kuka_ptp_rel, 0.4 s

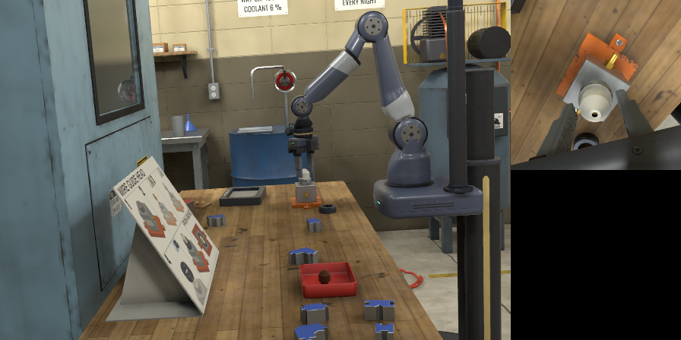R joints 0 22 108 0 50 -138, 405 2 107, 0 0 -100, -67 -74 0, 49. Torso joints 515. Base. Camera 504 2135 476, 3 -99 -16, -100 -2 -7

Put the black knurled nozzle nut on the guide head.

PTP_REL {A1 -0.23, A2 -1.86, A3 -1.04, A4 -0.02, A5 2.90, A6 0.26}
